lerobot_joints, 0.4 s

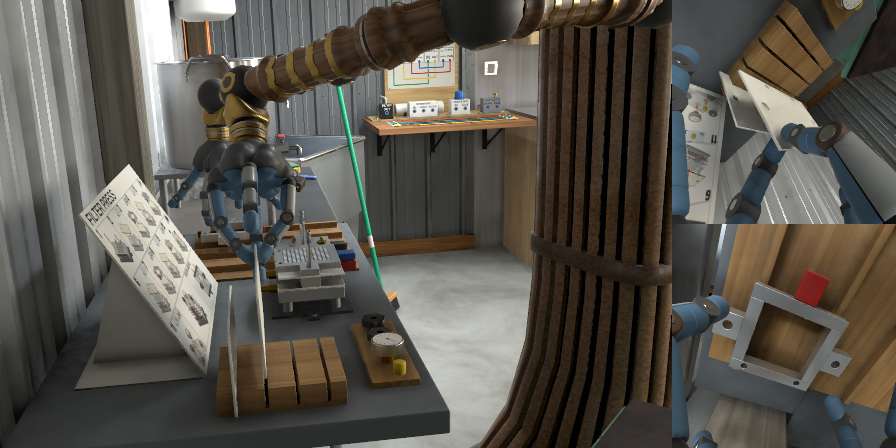R joints 77 74 -96 96 73 -85 -26, 621 -546 84, 0 0 -100, 69 73 0, 151, tips 0 -85 179, 146 0 157, 0 85 179, -144 0 160. L joints 17 88 -105 81 64 -101 44, 797 147 181, 21 55 -81, -93 36 1, 0, tips 0 9 178, 116 0 177, -1 -9 178, -116 0 177. Torso joints 462. Base. Camera 1141 1104 484, -43 -86 -25, -89 46 -4
{"right_j1.pos": 77.2, "right_j2.pos": 74.2, "right_j3.pos": -96.3, "right_j4.pos": 96.4, "right_j5.pos": 73.3, "right_j6.pos": -85.4, "right_j7.pos": -26.0, "right_grip.pos": 77, "right_thumb_x.pos": 0.0, "right_thumb_y.pos": -85.0, "right_thumb_z.pos": 179.1, "right_index_x.pos": 145.8, "right_index_y.pos": 0.0, "right_index_z.pos": 157.5, "right_middle_x.pos": -0.3, "right_middle_y.pos": 85.5, "right_middle_z.pos": 178.8, "right_ring_x.pos": -143.6, "right_ring_y.pos": 0.2, "right_ring_z.pos": 159.8, "left_j1.pos": 17.3, "left_j2.pos": 88.4, "left_j3.pos": -104.6, "left_j4.pos": 81.2, "left_j5.pos": 64.4, "left_j6.pos": -100.7, "left_j7.pos": 43.7, "left_grip.pos": 0, "left_thumb_x.pos": 0.0, "left_thumb_y.pos": 9.1, "left_thumb_z.pos": 178.3, "left_index_x.pos": 116.0, "left_index_y.pos": 0.0, "left_index_z.pos": 177.1, "left_middle_x.pos": -0.8, "left_middle_y.pos": -8.9, "left_middle_z.pos": 178.3, "left_ring_x.pos": -115.5, "left_ring_y.pos": 0.0, "left_ring_z.pos": 176.6, "t1.pos": 461.9, "forward.pos": 0.0, "left.pos": 0.0, "turn_left.pos": 0.0}

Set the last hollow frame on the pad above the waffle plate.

{"right_j1.pos": 77.2, "right_j2.pos": 74.6, "right_j3.pos": -95.9, "right_j4.pos": 96.7, "right_j5.pos": 73.7, "right_j6.pos": -85.9, "right_j7.pos": -25.8, "right_grip.pos": 77, "right_thumb_x.pos": 0.0, "right_thumb_y.pos": -85.6, "right_thumb_z.pos": 179.2, "right_index_x.pos": 145.5, "right_index_y.pos": 0.0, "right_index_z.pos": 157.8, "right_middle_x.pos": -0.3, "right_middle_y.pos": 85.5, "right_middle_z.pos": 178.8, "right_ring_x.pos": -147.0, "right_ring_y.pos": 0.2, "right_ring_z.pos": 156.9, "left_j1.pos": 31.5, "left_j2.pos": 90.5, "left_j3.pos": -92.7, "left_j4.pos": 91.2, "left_j5.pos": 78.3, "left_j6.pos": -96.0, "left_j7.pos": 30.6, "left_grip.pos": 0, "left_thumb_x.pos": 0.5, "left_thumb_y.pos": -4.9, "left_thumb_z.pos": 169.8, "left_index_x.pos": 116.2, "left_index_y.pos": 0.0, "left_index_z.pos": 176.7, "left_middle_x.pos": -1.1, "left_middle_y.pos": 11.7, "left_middle_z.pos": 164.2, "left_ring_x.pos": -115.7, "left_ring_y.pos": 0.0, "left_ring_z.pos": 176.4, "t1.pos": 455.3, "forward.pos": 0.1, "left.pos": 0.0, "turn_left.pos": 0.0}
